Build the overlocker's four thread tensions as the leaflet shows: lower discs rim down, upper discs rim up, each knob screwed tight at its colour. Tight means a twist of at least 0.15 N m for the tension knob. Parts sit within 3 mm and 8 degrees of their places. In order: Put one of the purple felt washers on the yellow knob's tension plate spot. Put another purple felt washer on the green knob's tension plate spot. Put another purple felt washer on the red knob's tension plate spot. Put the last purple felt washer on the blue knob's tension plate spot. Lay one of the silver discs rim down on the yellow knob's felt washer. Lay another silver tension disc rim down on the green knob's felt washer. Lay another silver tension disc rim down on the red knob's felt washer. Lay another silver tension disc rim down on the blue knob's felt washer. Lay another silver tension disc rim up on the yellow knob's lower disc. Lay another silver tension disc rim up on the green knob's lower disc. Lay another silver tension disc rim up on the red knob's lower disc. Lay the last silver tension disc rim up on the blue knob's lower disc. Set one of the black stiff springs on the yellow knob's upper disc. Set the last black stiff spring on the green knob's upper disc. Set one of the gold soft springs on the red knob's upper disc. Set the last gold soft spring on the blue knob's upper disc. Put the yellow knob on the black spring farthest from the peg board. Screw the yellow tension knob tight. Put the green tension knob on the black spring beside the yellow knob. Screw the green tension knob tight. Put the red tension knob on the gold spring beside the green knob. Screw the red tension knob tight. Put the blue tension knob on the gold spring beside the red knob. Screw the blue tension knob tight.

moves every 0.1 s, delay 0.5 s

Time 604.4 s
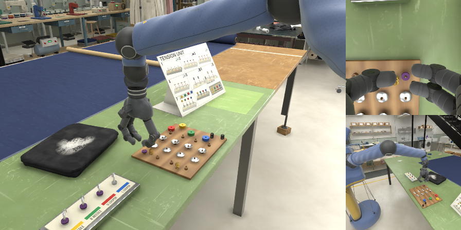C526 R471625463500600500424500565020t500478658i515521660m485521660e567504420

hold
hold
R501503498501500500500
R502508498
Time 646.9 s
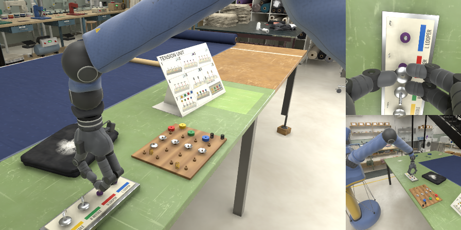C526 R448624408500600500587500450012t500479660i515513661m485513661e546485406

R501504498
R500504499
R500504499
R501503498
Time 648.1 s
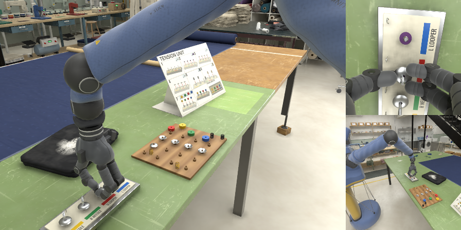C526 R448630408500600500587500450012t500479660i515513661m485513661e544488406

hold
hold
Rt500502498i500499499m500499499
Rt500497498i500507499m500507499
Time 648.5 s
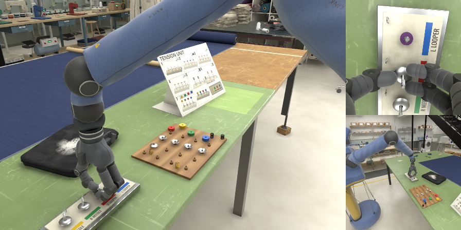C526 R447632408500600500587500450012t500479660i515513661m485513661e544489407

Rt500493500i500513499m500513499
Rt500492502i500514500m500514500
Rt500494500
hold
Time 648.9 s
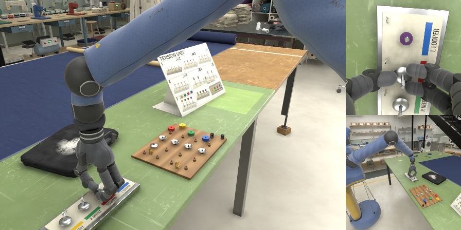C526 R448632408500600500587500450012t500479660i515513661m485513661e544489407

Rt500500499m500501500
hold
hold
Ri500499500
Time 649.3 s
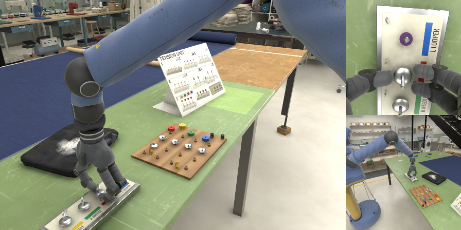C526 R448633408500600500587500450031t500472660i515525660m485525660e544489407

R500493499
R501486499e501499500
R502475502500497500500e506494499
R504467506500495500500e509488497
R511472521500493500500e513490499
R518483537501492500500e516497504
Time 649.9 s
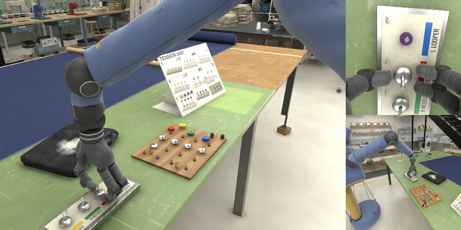C526 R448632408500600500587500450034t500471659i515527660m485528660e544489407

R524493548500491499500e516503507
R524498549500491499500e513505506
R524499549501491500500e512505506
R524498548501490500500e510505505
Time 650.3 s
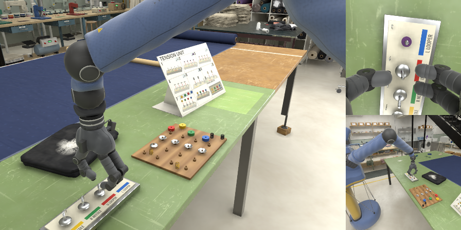C526 R449622411499600500589500455033t500471659i515527660m485528660e547485406

R523496547501490500500e507505505
R524498548501490500500
R524499549501490500500
R524501548501490500500
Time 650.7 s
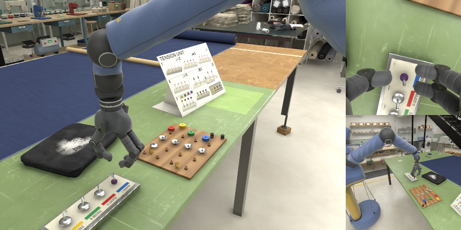C526 R458620431500600499594500467033t500471659i515527660m485528660e555484408

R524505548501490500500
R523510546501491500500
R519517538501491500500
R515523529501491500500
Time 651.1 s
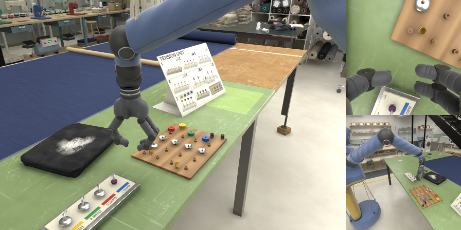C526 R468620453500600499598500482033t500471659i515527660m485528660e561485410

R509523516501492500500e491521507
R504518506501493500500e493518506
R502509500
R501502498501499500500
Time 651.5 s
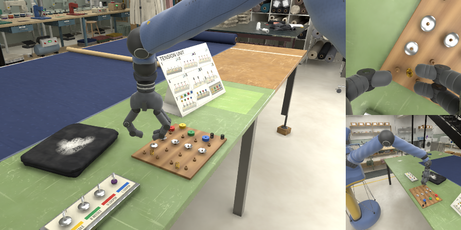C526 R477623473500600499600500496033t500471659i515527660m485528660e561488412

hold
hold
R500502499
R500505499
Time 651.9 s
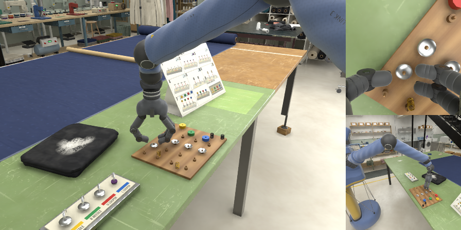C526 R480633480500600499600500507033t500471659i515527660m485528660e558494414

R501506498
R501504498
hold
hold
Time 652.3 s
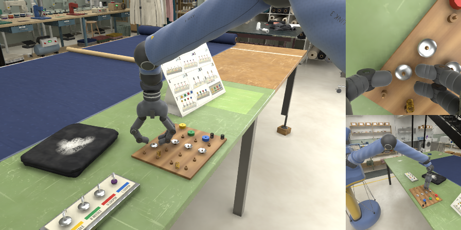C526 R480633480500600500600500508033t500471659i515527660m485528660e558494414

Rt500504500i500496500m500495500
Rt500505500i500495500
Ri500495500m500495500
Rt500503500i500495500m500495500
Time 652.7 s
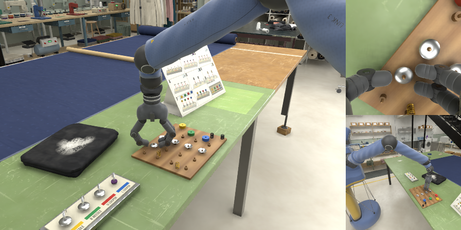C526 R480636480500600500600500508033t500471659i515527660m485528660e558496415

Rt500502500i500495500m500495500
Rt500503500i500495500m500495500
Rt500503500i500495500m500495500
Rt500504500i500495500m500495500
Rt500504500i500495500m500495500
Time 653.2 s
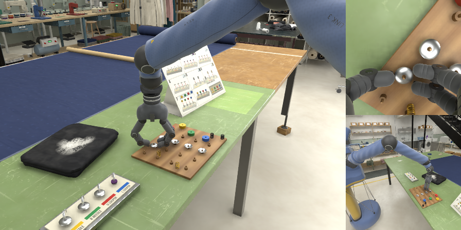C526 R480636480500600500600500508025t500476659i515523660m485523660e558496415

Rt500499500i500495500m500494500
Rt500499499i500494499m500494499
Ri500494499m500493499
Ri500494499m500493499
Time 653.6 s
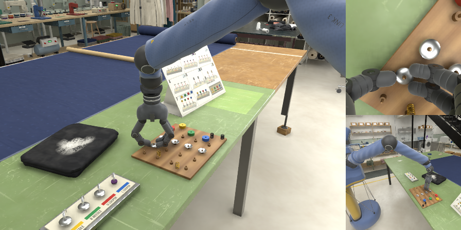C526 R480636480500600500600500508017t500478659i515517660m485518660e558496415

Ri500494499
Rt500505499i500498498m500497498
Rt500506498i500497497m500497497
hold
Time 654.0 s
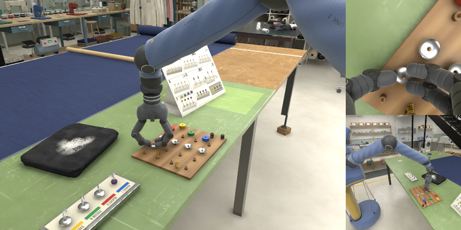C526 R480636480500600500600500508013t500478659i515513661m485514661e558496415

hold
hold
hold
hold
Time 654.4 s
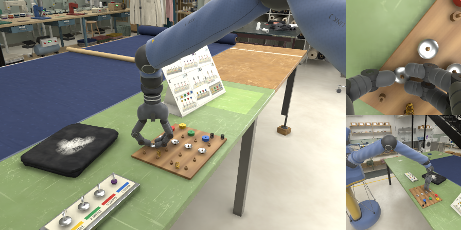C526 R480636480500600500600500507013t500476659i515511662m485512662e558496415

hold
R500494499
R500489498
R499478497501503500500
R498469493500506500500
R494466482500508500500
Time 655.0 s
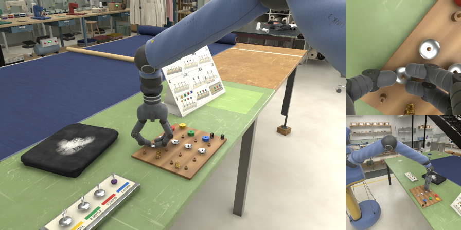C526 R480636480500600500600500508013t500478659i515513661m485513661e558496415

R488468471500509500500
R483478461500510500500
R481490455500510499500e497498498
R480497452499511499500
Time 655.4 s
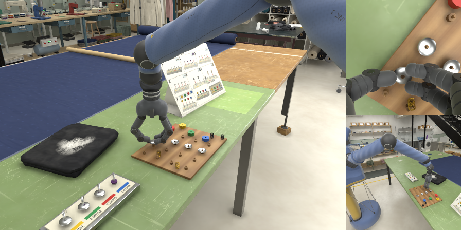C526 R479630479500600500600500505012t500478659i515512661m485513661e559493414

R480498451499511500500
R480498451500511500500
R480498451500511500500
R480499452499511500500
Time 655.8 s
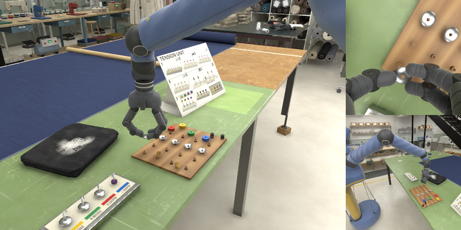C526 R474620466499600501600501491012t500478659i515512661m485513661e562486411

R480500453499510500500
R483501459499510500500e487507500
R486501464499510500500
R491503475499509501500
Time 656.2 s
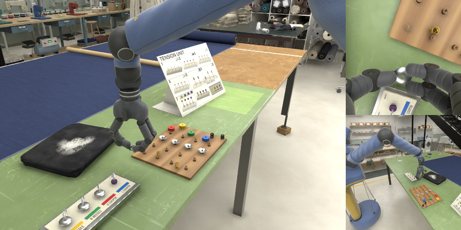C526 R465620446500600501597500475012t500478659i515512661m485513661e561484410

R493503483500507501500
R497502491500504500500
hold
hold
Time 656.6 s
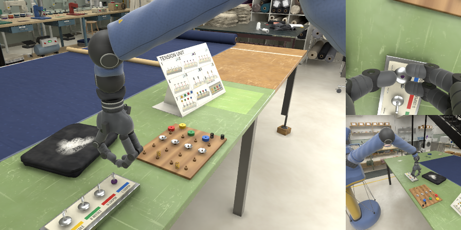C526 R458621427500600501591500459012t500478659i515512661m485513661e556484409

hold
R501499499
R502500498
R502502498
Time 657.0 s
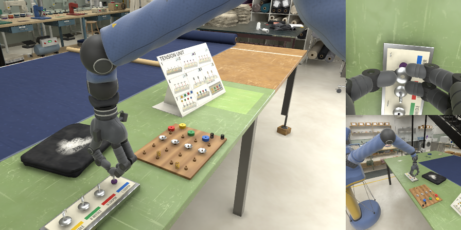C526 R455622421500600501588500452012t500478659i515512661m485513661e554485408

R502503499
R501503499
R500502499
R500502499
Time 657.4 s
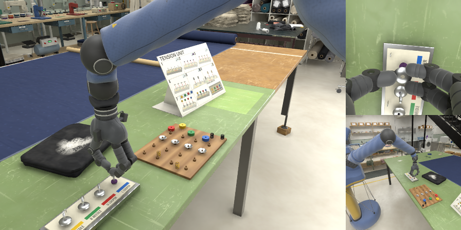C526 R455622421500600500588500452012t500478659i515512661m485513661e554485408

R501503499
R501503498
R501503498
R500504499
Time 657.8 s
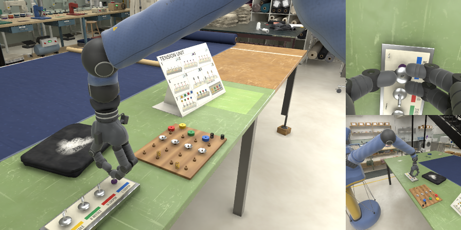C526 R455624421500600500588500452012t500478659i515512661m485513661e554486409

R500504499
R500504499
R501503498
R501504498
